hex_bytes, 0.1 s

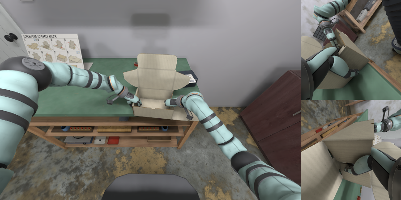R 117 537 421, 8 82 57, -99 0 15, 0, tips 12 30 105, 18 42 104, 4 40 104. L -90 534 398, 5 100 6, -99 4 13, 16, tips 13 -21 104, 18 -50 105, 4 -49 105. Base. Head 1 44. Camera 1390, 0 76 65, 100 0 0

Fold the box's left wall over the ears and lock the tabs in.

800800800800800800FFF8008008008008008008008008008067FF80583C8027FAD4D80080080080181E8028007C7800800800800800800
